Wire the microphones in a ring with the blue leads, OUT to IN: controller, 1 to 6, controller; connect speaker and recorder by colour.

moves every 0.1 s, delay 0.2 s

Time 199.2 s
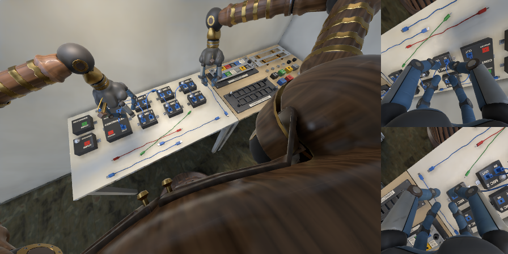C561 R529636400504594467443530577036t500472678i528500679m500528679r473500678e605531365 L419629341508600505434508425035t500528679i528500679m500473679r472500679e340562268

R531534492491527475500e485531518 L452496458498511503500e484497444
R530544493493526473500e484542520 L452495459499511502500e488496441
R530549493494524473500e478539520 L453495459499510502500e491496441
R527547493495521474500e476537518 L452496458498510503500e495497442
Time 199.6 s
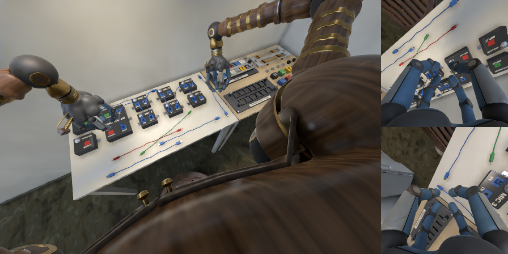C561 R543647396518584449495553585036t500472678i528500679m500528679r473500679e599535370 L398628323504600503422505438035t500528679i528500679m500473679r472500679e331560243

R521537494497516478500e485540512 L456496461498510503500e498497449
R514525495499510485500e493533507 L463497467498508502500e501498457
R509513497500505492500e495518504 L474497476499506502500e502498470
R504505499 L485498486
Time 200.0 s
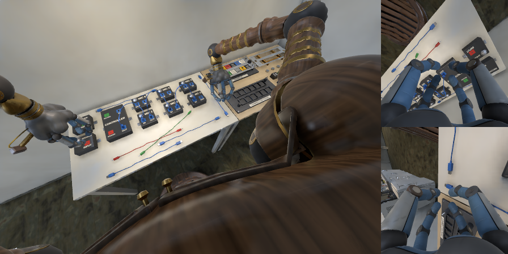C561 R554665394529571436538553576036t500472678i528500679m500528679r473500679e592552376 L378626306502600501413502450035t500528679i528500679m500473679r472500679e328559216

L494499494499501501500
hold
hold
hold
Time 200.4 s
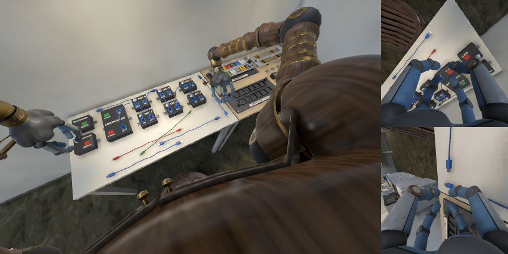C561 R556667394530570435543551575036t500472678i528500679m500528679r473500679e591556377 L372625301500600500411500454035t500528679i528500679m500473679r472500679e329558206

R500499498
hold
hold
R501500499 L501500499
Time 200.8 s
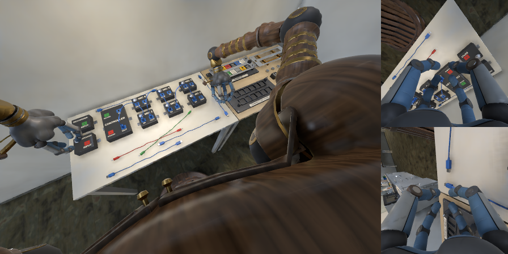C561 R555667393531570435542551575036t500472678i528500679m500528679r473500679e591556377 L372625301500600500411500454035t500528679i528500679m500473679r472500679e329558206

hold
L501500499
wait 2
R502503495
R504509491
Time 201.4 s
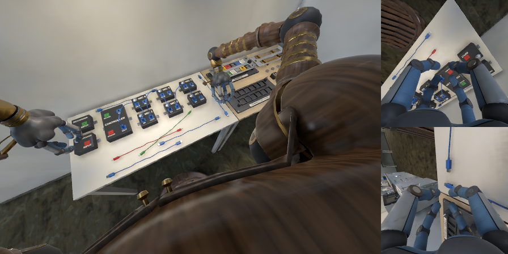C561 R556667393531570435542551575036t500472678i528500679m500528679r473500679e592556377 L372625301500600500411500454035t500528679i528500679m500473679r472500679e329558206

R507516485500500499500
R509522480e511520496
R509524479e517526492
R509522481
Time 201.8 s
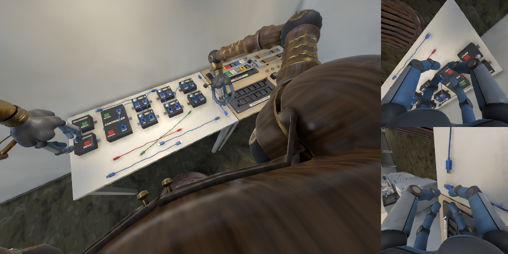C561 R557671390531569435543551575036t500472678i528500679m500528679r473500679e593558376 L372625301500600500411500454035t500528679i528500679m500473679r472500679e329558206

R506517486
R504510491t500502500i497500500m500498500r502500500
R502506494t500507500i491500500m500492500r508500500
R501503497t500511500i488500500m500489500r511500500
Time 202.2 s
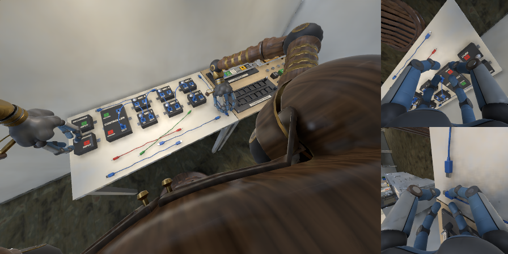C561 R561680382531569435543551575036t500472678i528500679m500528679r473500679e599566373 L372624301500600500411500454035t500528679i528500679m500473679r472500679e328558206

R500501499t500502500i498500499m500498499r502500499
R500501499t500500498i495501496m500496496r503500497
Rt500499498i495502495m501495496r502500497
R500500499t500504498i492502497m501493497r505500498
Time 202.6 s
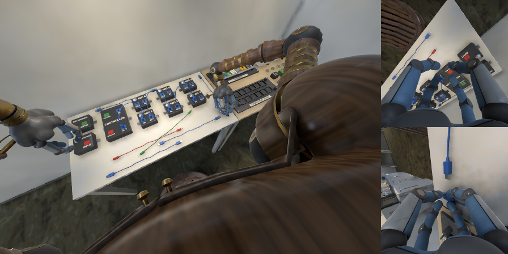C561 R561682381531569435543551575022t500480679i521498680m499522680r481500679e600567373 L372625301500600500411500454035t500528679i528500679m500473679r472500679e329558206

R500500500i494502498
Rt500502500
R501497499
R501493499
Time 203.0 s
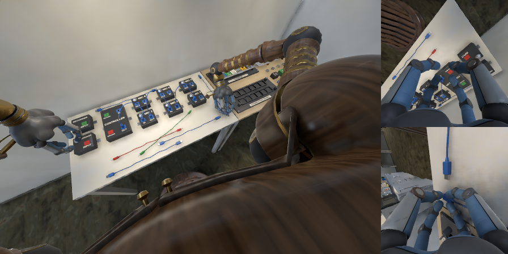C561 R561683381531569435543551575020t500482676i519498678m498521677r484500676e600567373 L372625301500600500411500454035t500528679i528500679m500473679r472500679e329558206

R500491499
R500490499
R500493499
hold
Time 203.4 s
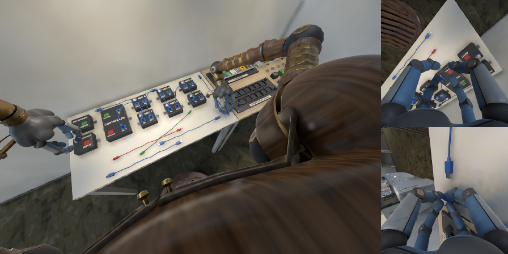C561 R561681381531569435543551575019t500482677i519497677m497521677r485500675e600566373 L372624301500600500411500454035t500528679i528500679m500473679r472500679e329558206

R500499499
hold
hold
hold
R500499499
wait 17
R500494499 L496501497501497498500
R500487499 L492504495502492496500
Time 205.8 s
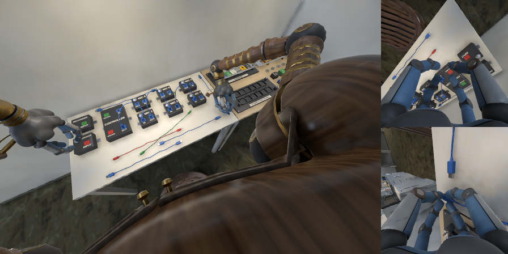C561 R561679381531569435543551575019t500482677i519497677m497521677r485500675e601565372 L372625301500600500411500454035t500528679i528500679m500473679r472500679e329558206

R500476500501498502500e502483499 L485508491503485494500
R499467502502495504500e503475498 L479511488503479491500
R497459506503490506500e504469496 L473514485502474488500
R495454510504485509500e506465493 L471516483501472486500
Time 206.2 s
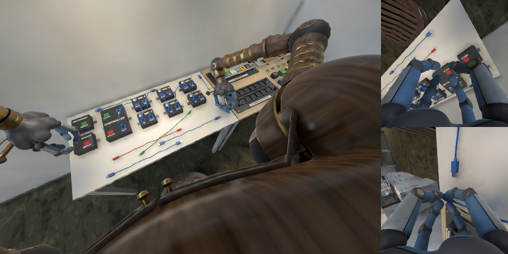C561 R561674381531570436541551576019t500482677i519497677m497521677r485500675e602561371 L369627299505600502418506443035t500528679i528500679m500473679r472500679e329562199

R494451514505479511500e506462491 L473515485501473486500
R494450516506475512500e504462490 L477513487500476487500
R492451519506474511500e502463490 L483509490499483491500
R491453521505473510500e501467490 L489506494499489494500
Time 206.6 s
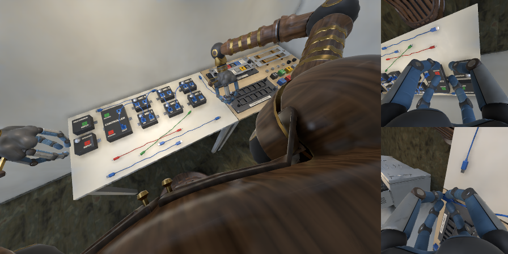C561 R560658386534577446521550584019t500482677i519497677m497521677r485500675e606545368 L359633294521597509446519418035t500528679i528500679m500473679r472500679e335574182

R490454524505471508500e497470492 L495503497499494497500
R490456525505471506500e496472492
R488457526505471504500e497484495
R487458528505471502500e498494499
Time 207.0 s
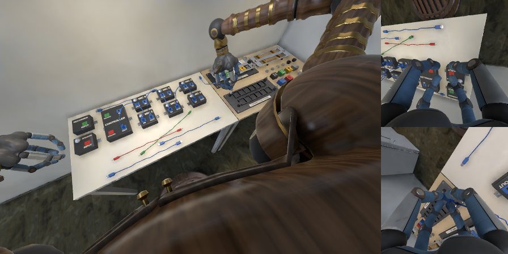C561 R555634397539588472471540587019t500482677i519497677m497521677r485500675e607529363 L352637291532594515470524408035t500528679i528500679m500473679r472500679e337579177

R486461531505471500500
R485463533505471498500
R483465535504473496500e485495507
R481466536504476496500e485504511
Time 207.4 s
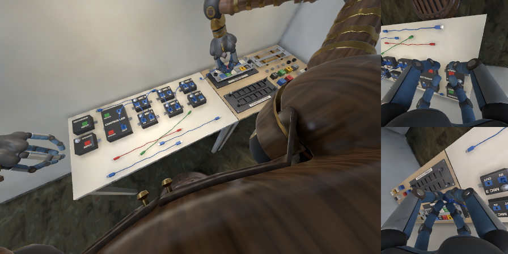C561 R550618409542591494438533571019t500482677i519497677m497521677r485500675e606522361 L352637291531594514470524408035t500528679i528500679m500473679r472500679e337579177

R481470539503481496500e480502513
R481471541503487496500e473496513
R481472541502492498500e469495514
R482470538501496499500e469495513
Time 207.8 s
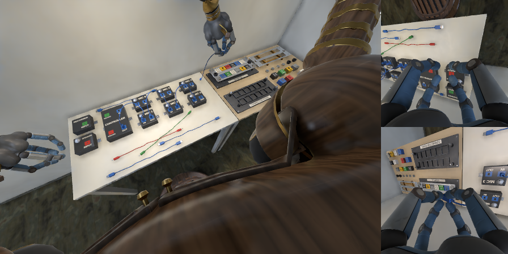C561 R541601428544588517416534541019t500482677i519497677m497521677r485500675e599521364 L352637291531594514470524408035t500528679i528500679m500473679r472500679e337579177

R486465530501498499500e472492509
R491460521e477489504
R496452511e483484499
R500448503e488480494
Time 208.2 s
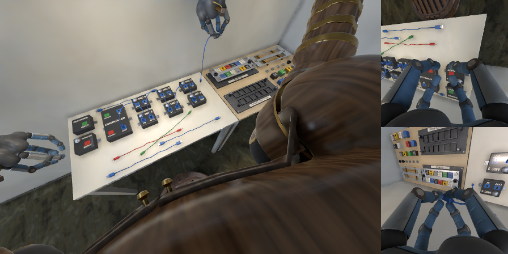C561 R533587445545587522413536534019t500482677i519497677m497521677r485500675e587518369 L352637291531594514470524408035t500528679i528500679m500473679r472500679e338579177

R504451494501500501500e496480490
R508459486500500502500e505482487
R516471475499500503500e519493488
R522482465497500504500e533504487
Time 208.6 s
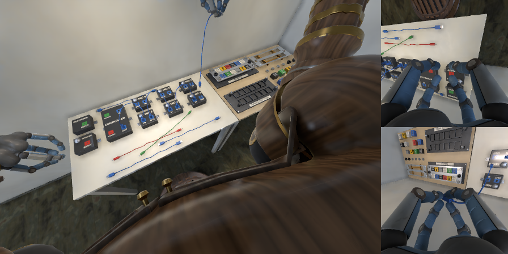C561 R532566447544587522413535534019t500482677i519497677m497521677r485500675e583509366 L352637291531594514470524408035t500528679i528500679m500473679r472500679e338579177

R528491457496500506500
R531497451496501507500
R532499448496501507500e545503470
R530499448495500507500e543503467
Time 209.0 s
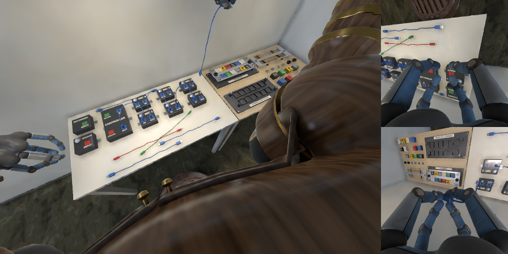C561 R538557435539590521411531533019t500482677i519497677m497521677r485500675e598507358 L352637291531594514470524408035t500528679i528500679m500473679r472500679e338579177

R526499448495500507500e539505468
R521500449495501506500e534506470
R509501450496501505500e524504476
R496501450497501504500e514500483
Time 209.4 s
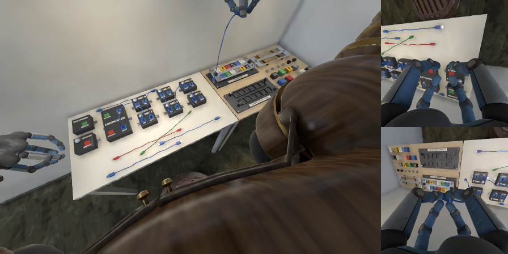C561 R552556410529594516408523531019t500482677i519497677m497521677r485500675e618508343 L352637291531594514470524408035t500528679i528500679m500473679r472500679e337579177

R481500452497501502500e502494492
R469500455e491488501
R461501458498500501500e483485507
R456501462e477486515
